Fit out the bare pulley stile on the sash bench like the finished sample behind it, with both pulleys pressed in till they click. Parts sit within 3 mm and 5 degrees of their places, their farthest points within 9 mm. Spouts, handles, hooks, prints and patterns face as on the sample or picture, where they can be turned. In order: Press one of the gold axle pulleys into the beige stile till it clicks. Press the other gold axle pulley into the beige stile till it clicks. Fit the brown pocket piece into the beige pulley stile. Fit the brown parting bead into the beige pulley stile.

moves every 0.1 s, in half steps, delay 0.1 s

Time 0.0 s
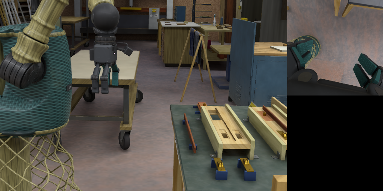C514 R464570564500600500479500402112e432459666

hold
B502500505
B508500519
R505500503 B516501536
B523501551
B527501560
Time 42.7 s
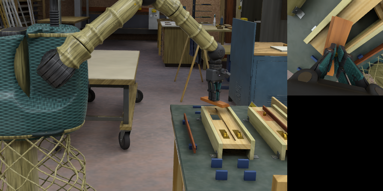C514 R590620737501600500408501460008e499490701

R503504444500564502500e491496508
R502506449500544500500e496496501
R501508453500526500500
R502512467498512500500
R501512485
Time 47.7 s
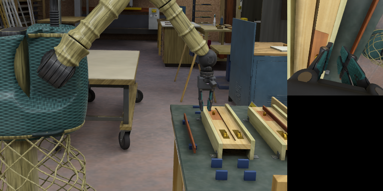C514 R568624700500600501400500503024e490476688

R430520435e484476460
R438528445e493486465
R451536457500500500500
R468542472
R483540485
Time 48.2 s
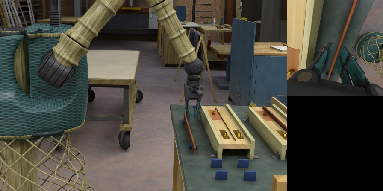C514 R553632687501600501400501503024e489473679

R493530493
R498518498
R498508500
hold
hold
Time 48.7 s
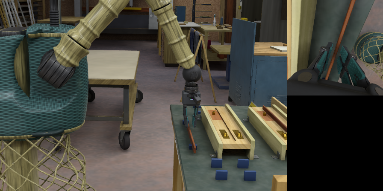C514 R552637686500600501400500503024e492476679

R500506500
R498512500
R498522500498500500500
R496528499
R496526499
R498518498
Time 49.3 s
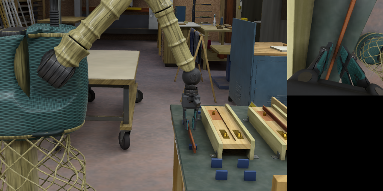C514 R552642686500600500400500503024e495479681

R500508500
hold
hold
R498498500500500500476
hold
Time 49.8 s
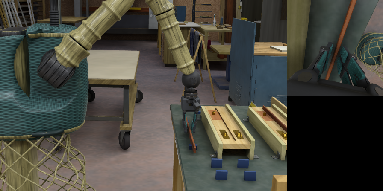C514 R552644686500600500400500503024e496480681

R500500500
hold
hold
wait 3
R500494500
R500484500
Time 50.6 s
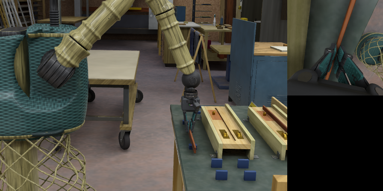C514 R551643686500600500400500503007e495479681

R500470500
R500456502
R504440501
R512430500
R528432498e469474490
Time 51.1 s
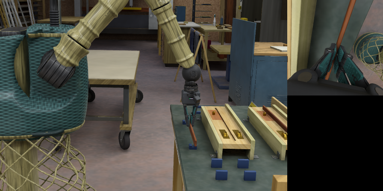C514 R552632686500600500400500503007e487472680

R547438499e485486489
R569456498e509504492
R586474499e528522496
R595492497e542536498
R599500496e550544496
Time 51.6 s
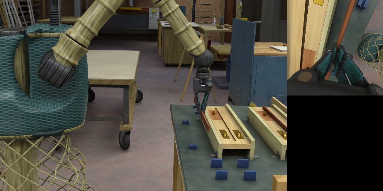C514 R569620685500600500400500503007e491475679

R591504496
R577506497
R561506498
R547510499
R529512500
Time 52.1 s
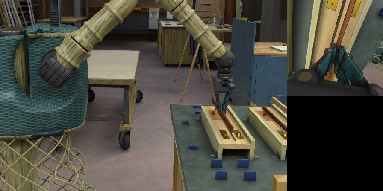C514 R590621685500600500400500503007e502485678

R513510502
R502506500
hold
R500500500
hold
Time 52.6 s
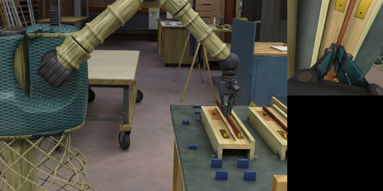C514 R593623684500600500400500503007e503487678

hold
hold
R496502503
R493506505502500500500
R493508507504500499500
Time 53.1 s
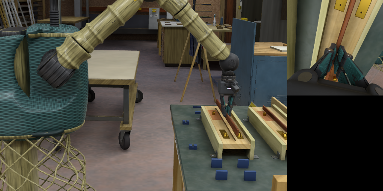C514 R593624685500600500400500503007e503487678

R495510505
R496514503
R498516502
R496514503
R492510502
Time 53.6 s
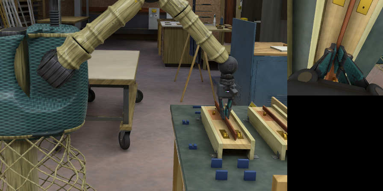C514 R592628686500600502400500503007e504488678

R496508501
R502508500500500500500
R502514500
R500518500500500500500
R498522500
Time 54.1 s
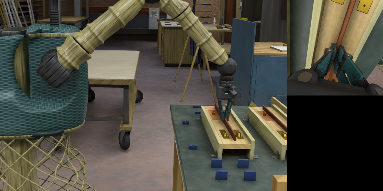C514 R591630686500600502400500503007e505489678

R498526500
hold
hold
R499510494
R498500488
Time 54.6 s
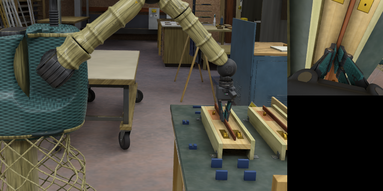C514 R591630686501600502400501503007e505489678

R498496480
R499496474
R500498478
R500504478
R498514482494500501500e507506503
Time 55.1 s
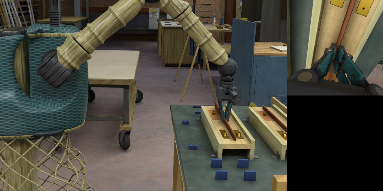C514 R591630684500600503400500503007e505489676

R499522486e510512508
R498526490e510514510
R499526494e509514506
R499530494e511516506
R500534498e511518506
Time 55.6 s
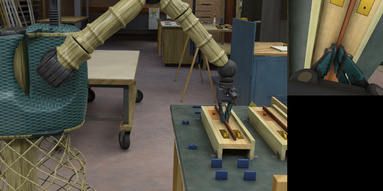C514 R591631684501600500400501503007e506490678

Re511516504
R497536496
R498536498
R498536498498498502500
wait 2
R497526496
R498518498
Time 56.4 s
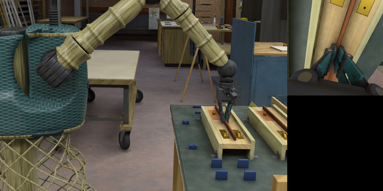C514 R591631684501600500400501503007e506490678

R498508498
R496500501498500500511
R496498501
R498498500
hold
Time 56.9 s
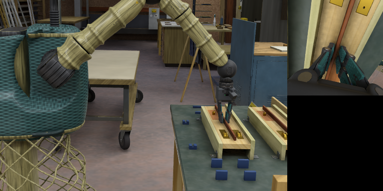C514 R591631685500600500400500503018e505489679

hold
R500494500
R500484500
R498468500
R496454501500500500540
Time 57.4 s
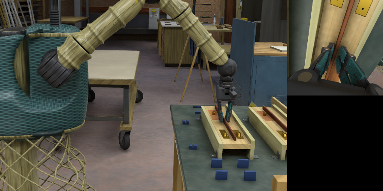C514 R591629684500600499400500503018e504488679

R484444501500500500540e469464490
R468444502500500500540
R445452501500500500528
R427464502
R419474504
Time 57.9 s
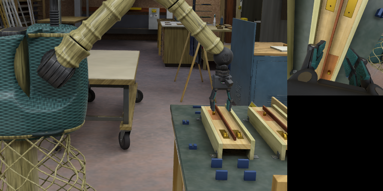C514 R582615684501600499400501503060e492475678

R421478504
R433484503
R447488502
R465492501
R480494500
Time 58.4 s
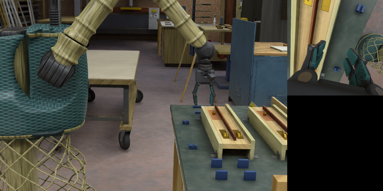C514 R564611685501600499400501503060e480466679

R490498500
hold
hold
hold
hold
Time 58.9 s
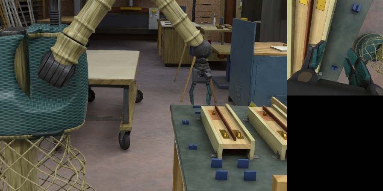C514 R562610685500600499400500503060e479466679

hold
hold
hold
hold
hold
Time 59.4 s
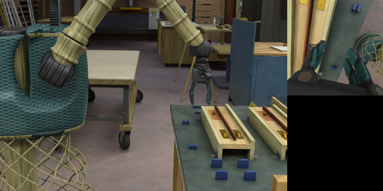C514 R563610685500600499400500503060e479466679

done
